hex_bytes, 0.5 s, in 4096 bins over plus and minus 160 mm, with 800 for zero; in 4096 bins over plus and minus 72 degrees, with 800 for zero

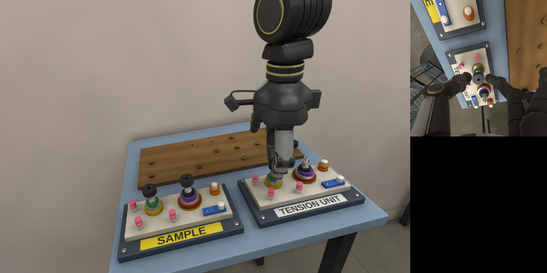R 126 291 382, 0 100 1, 8 -1 100, 29, tips 0 -28 176, 30 124 157, 0 25 179, -30 122 159. Base. Camera 382, -4 50 87, 100 8 0

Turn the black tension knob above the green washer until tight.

7FA8018028017FB23BCE4800800800800800800800800800800800800800800800
